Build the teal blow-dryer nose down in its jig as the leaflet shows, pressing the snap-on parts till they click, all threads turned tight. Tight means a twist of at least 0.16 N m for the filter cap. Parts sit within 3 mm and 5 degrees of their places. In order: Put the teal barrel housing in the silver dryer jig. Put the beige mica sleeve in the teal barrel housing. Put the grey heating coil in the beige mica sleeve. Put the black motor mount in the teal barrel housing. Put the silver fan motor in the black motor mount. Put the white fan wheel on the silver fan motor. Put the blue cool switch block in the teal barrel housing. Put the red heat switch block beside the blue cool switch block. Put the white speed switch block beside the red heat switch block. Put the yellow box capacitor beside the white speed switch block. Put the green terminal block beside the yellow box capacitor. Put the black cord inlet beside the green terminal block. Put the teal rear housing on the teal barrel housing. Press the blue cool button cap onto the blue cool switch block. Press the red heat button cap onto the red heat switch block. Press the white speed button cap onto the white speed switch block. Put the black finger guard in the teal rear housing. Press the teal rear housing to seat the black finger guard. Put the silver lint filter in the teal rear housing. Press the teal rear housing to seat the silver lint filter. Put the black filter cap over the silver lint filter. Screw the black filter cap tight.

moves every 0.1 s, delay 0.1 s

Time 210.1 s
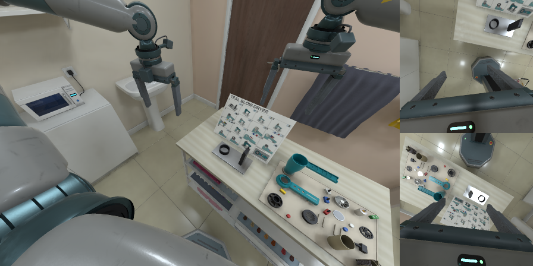C548 R569569340500600500408500539128e627515279 L463582355500600500592500461128e388491321 E523547

hold
hold
E499500
E484502
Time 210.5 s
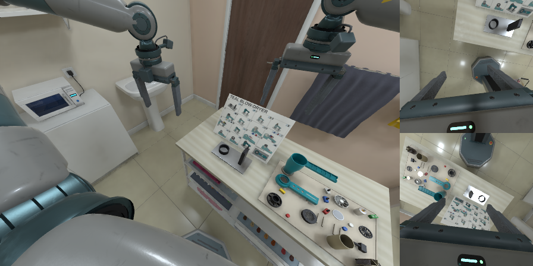C548 R569569341500600500408500539128e627515280 L462582355500600500592500462128e387491321 E523547

E456504
E421508
E391511
E373513
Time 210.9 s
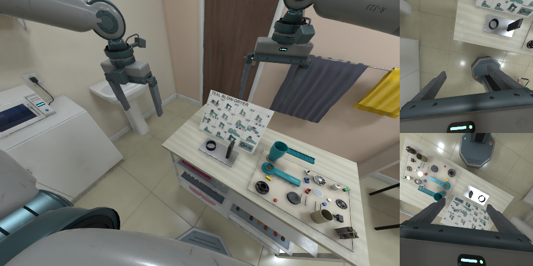C549 R538568355500600500401500514128e609514311 L431581342500600500599500487128e367490290 E508549

E372513
E389511
E421508
R502499499
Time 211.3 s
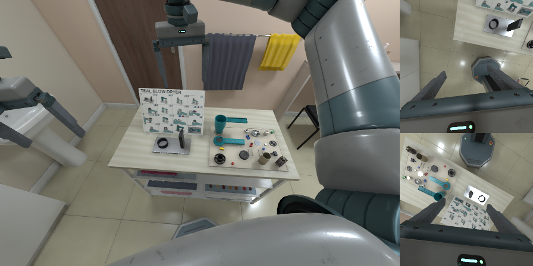C552 R474567360500600500406500466128e558513354 L386580298500600500594500535128e354489222 E480551

hold
hold
hold
hold
hold
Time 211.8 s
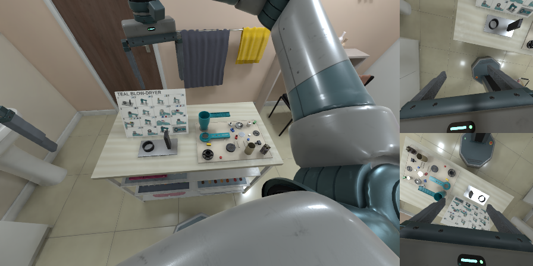C552 R466567358500600500408500460128e550513358 L382580290500600500591500541128e355489213 E476552

hold
R504504502500504500474
R508511506500508500500
R514524513500517500500
R520534520500524500500
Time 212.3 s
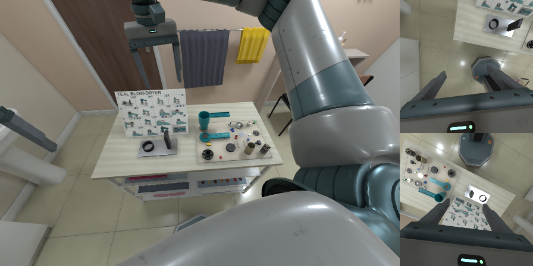C552 R467571360500600500405500468102e552515359 L382580290500600500591500541128e355489213 E476552

R525544525500532500500
R527549528500536501500
R529553529500538500500e525527506
R529553531501539500500e525524504
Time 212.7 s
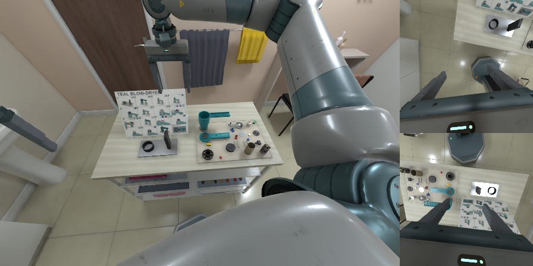C552 R475587369500600499400500508102e560524361 L382580290500600500591500541128e355489212 E476552

R529554531501538500500
R529554530501538500500
R529554530500538500500
R529553530500539500500
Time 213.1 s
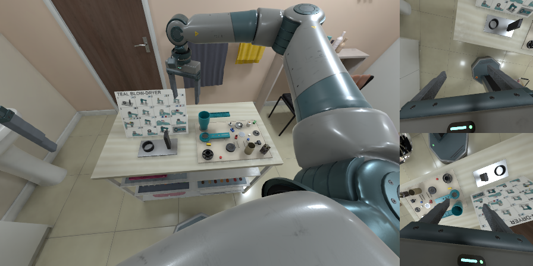C552 R485606380501600500414501551102e568532362 L382580290500600500591500541128e355489212 E476552

R528553531501539500500
R529553530501539500500
R528554530501538500500e512526500
R529553530501538500500
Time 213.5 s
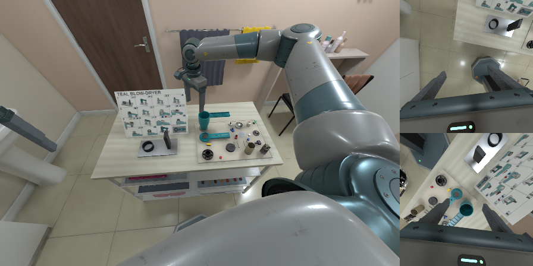C552 R493622389501600499442501581102e572540362 L382580290500600500591500541128e355489212 E476552

R526550528501536500500
R524545526501532500500
R519534519501525500500
R513523513501517501500
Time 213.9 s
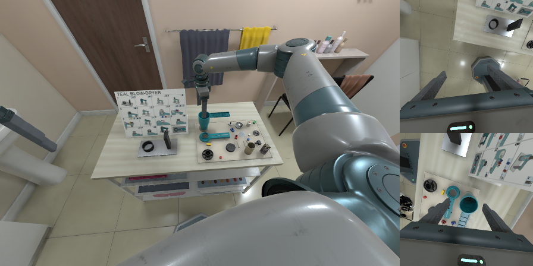C552 R503641400501600499483501599102e575550362 L382580290500600500591500541128e355489212 E476552

R507511506501509501500
R503504502501504500500
R501500500
hold
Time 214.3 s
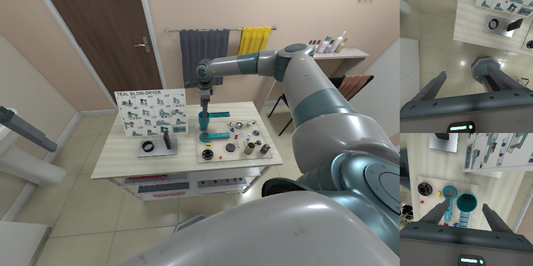C552 R504644402500600500492500600102e576552362 L382580290500600500591500541128e355489212 E476552

hold
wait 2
R501498498
hold
R501498498
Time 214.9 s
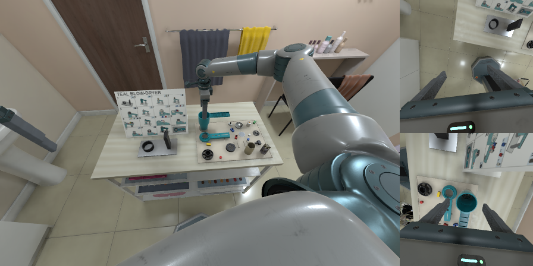C552 R504644402501600500491500600102e576552362 L382580290500600500591500541128e355489212 E476552

hold
L501499499
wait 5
R503503500
R504508500500500501500
R505516501
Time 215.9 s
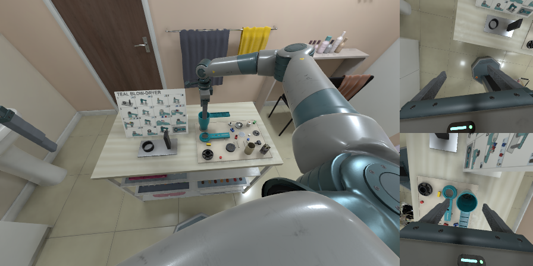C552 R505644402500600500491500600102e577553362 L382580290500600500591500541128e355489212 E476552

R504522500
R502526500
R501526500
R501522499
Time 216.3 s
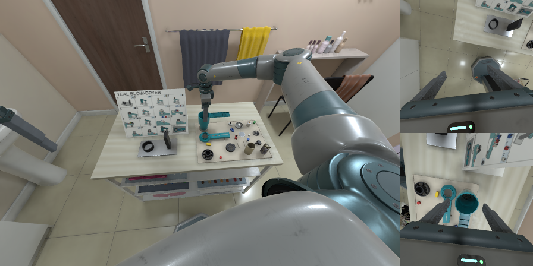C552 R506651402500600500491500600102e576556362 L382580290500600500591500541128e355489212 E476552

R500516499
R501509499
hold
hold
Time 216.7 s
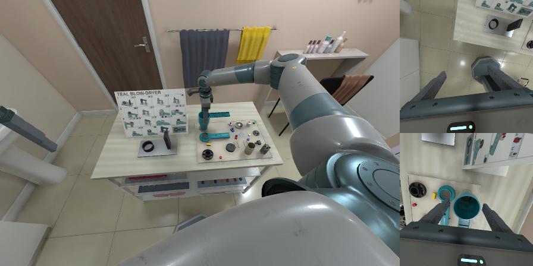C552 R506658402500600500491500600102e575560362 L382580290500600500591500541128e355489212 E476552

hold
R500499499500501500460
R500499499500501500460
R500499499500500500460
